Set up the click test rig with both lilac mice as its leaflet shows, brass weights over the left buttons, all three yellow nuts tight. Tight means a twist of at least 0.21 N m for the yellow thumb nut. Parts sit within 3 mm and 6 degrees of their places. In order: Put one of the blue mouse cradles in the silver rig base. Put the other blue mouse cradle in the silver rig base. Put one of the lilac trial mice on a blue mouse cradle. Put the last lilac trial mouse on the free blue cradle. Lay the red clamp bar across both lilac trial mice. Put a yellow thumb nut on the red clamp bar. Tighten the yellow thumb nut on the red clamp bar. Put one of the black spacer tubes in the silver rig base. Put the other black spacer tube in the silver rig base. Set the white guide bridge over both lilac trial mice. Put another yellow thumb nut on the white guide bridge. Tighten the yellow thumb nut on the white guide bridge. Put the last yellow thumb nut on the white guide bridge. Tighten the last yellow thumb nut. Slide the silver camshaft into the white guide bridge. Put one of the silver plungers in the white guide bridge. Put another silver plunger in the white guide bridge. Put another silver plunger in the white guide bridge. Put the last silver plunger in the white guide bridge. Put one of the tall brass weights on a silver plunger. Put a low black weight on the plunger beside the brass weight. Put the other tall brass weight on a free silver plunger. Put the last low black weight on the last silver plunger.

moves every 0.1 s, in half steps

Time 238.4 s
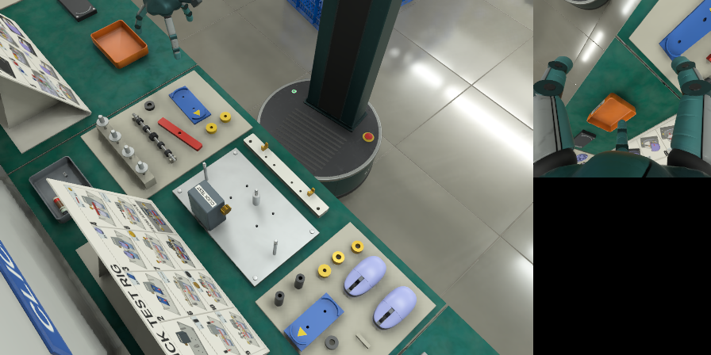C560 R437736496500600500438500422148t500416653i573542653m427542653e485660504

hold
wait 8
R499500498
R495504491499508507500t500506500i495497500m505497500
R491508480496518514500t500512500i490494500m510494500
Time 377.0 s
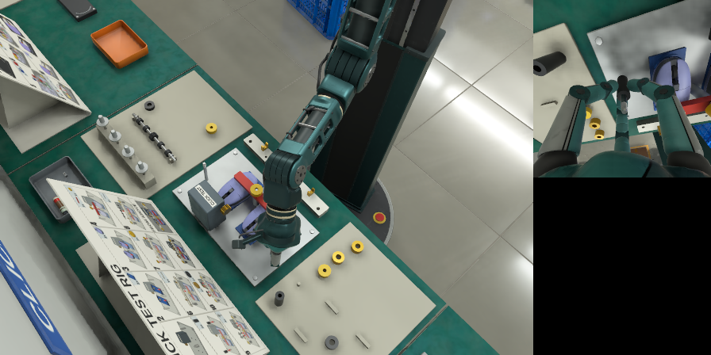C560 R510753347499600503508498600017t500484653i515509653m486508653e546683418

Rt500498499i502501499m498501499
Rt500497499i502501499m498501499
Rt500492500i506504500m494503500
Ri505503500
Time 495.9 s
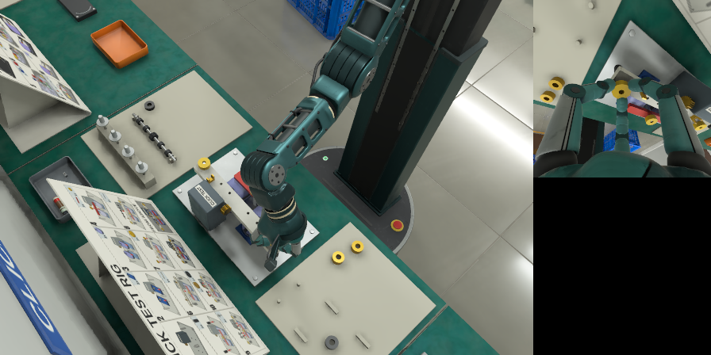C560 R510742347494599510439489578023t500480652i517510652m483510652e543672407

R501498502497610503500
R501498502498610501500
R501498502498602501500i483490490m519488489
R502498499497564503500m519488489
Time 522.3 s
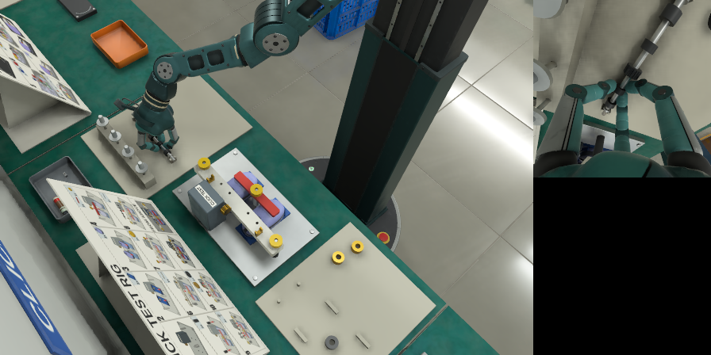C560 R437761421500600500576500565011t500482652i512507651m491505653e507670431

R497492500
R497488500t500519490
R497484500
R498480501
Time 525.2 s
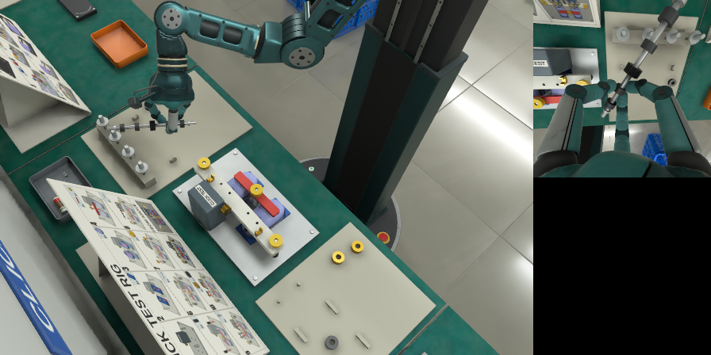C560 R449721409479598494473500596011t500482652i512507651m492505653e521677429

R520502483505444527500i481486487m521483483
R518502485506446529500i481486486m521483483
R518502485509448532500i481486486m521483483
R518502485511450532500i481486486m521483483
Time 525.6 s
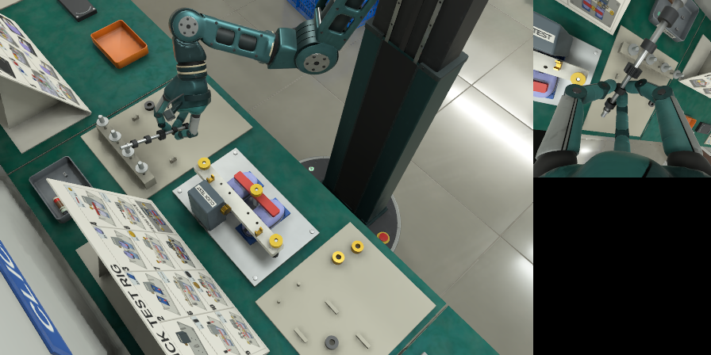C560 R453722405461591487439484578011t500482652i512507651m492505653e528680428

R518504485514450532500i481485486m521483483
R518504485516450534500i481485486m521483483
R518504485519450531500i481485486m521483483
R518504485522450529500i482485486m521483483
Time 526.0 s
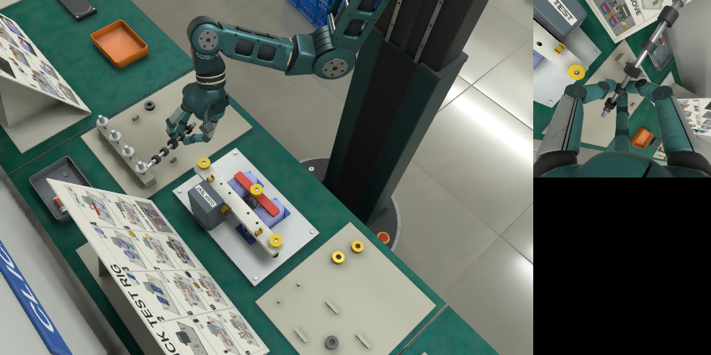C560 R456722402446582480422459546011t500482652i512507651m492505653e537683427

R517504483525450526500i482485486m521483483
R517502483528452524500t500520489i482485486m521483483
R517502483532452523500i482485486m520483483
R517504483532452520500i482485487m520483484
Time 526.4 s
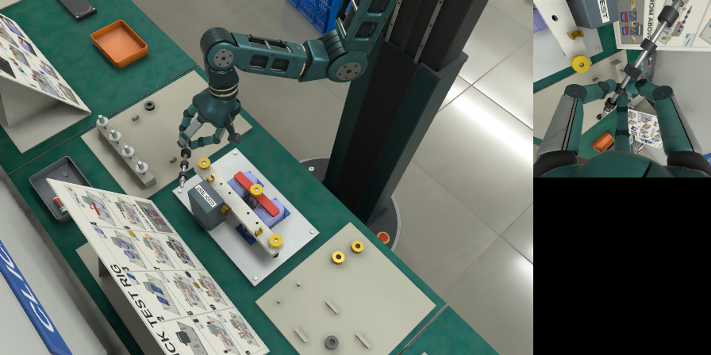C560 R460723398440576476421439505011t500482652i512507651m491505653e543684426

R517504483534452518500i482485487m520483484
R517504483537452516500i482485487m520483484
R517502483537452513500i482485487m520482484
R516502484536452512500i482485487m520482484
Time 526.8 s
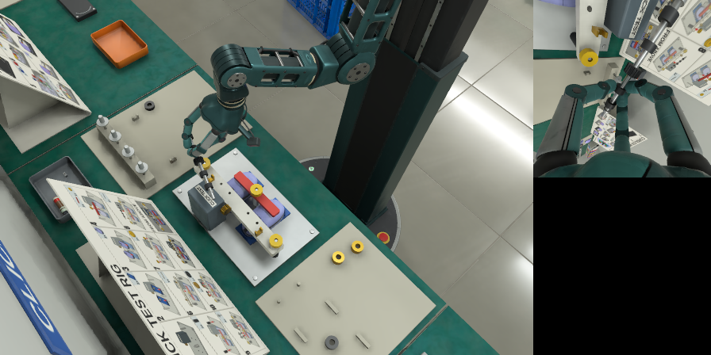C560 R463724394440576475435435460011t500482652i512507651m491505653e546684425

R516502484537454510500i482485487m520482484
R517502483539454506500i482485487m520482483
R517504483539452506500i482485487m520482483
R514502483539452503500i482485487m520482483
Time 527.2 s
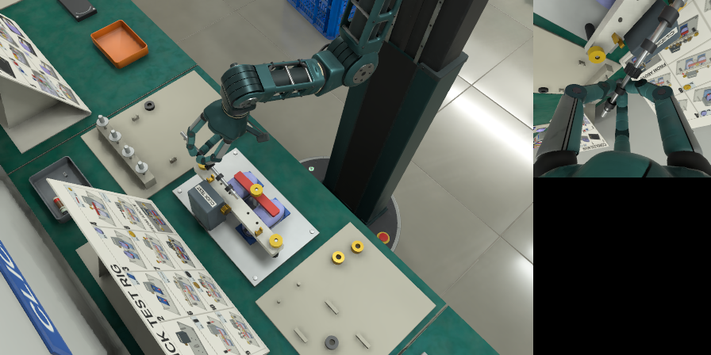C560 R467725391445580477460450423011t500482652i512507651m491505653e547684424

R514502483538452499500i482485487m520482483
R514502483537452495500i482485487m520482484
R514502483538454492500i482485487m520482484
R514502483538454489500i483485487m520482484
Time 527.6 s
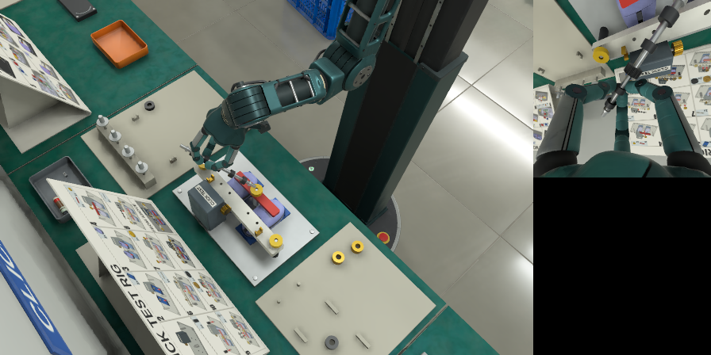C560 R470725387456588483491477403011t500482652i512507651m491505653e545684421

R513502484537452485500i483485487m520482484
R513502484535450483500i483485487m520482484
R511502483533450483500i483485487m520482484
R514502483530450483500i483485487m520482484
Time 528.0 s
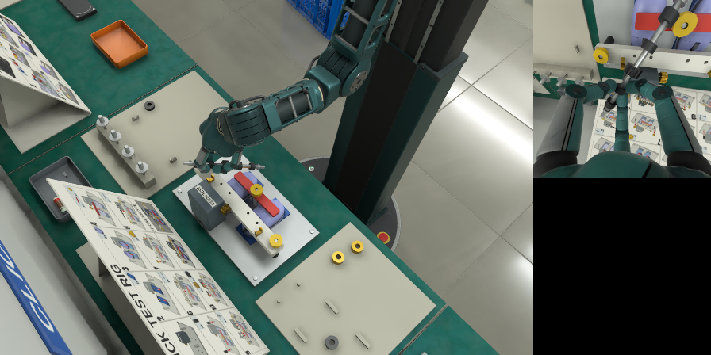C560 R474726384472596494526502404011t500482652i512507651m491505653e542682416

R514502483527448482500i483485487m520482484
R514502483526446484500i483485487m519482484
R514502483522444486500i483485487m519482484
R517504483520442486500i483485487m519482484
